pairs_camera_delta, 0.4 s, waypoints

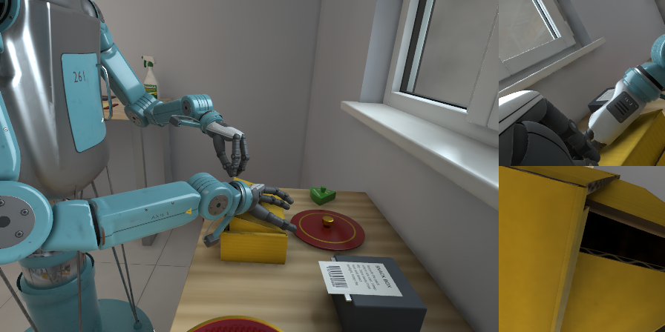R 86 111 673, 86 46 21, 1 -43 90, 77, tips 13 1 125, 20 92 126, 4 94 125. L -39 12 728, 15 99 -9, -82 17 55, 0, tips 15 -41 123, 21 -50 125, 4 -49 125. Base. Camera 1134, 4 -93 -35

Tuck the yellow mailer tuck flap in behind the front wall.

R: position x=+3 y=-2 z=-1 rotation rx=-0.2 ry=-0.4 rz=+0.9 grip=+1 thumb thumb_x=+2 thumb_y=-1 thumb_z=+0 index index_x=+0 index_y=+1 index_z=+0 middle middle_x=+0 middle_y=-1 middle_z=+0 | L: position x=+12 y=+21 z=+21 rotation rx=+0.4 ry=-0.7 rz=+0.4 thumb thumb_x=+0 thumb_y=-3 thumb_z=-1 index index_x=+0 index_y=+2 index_z=+0 middle middle_x=+0 middle_y=+0 middle_z=+1
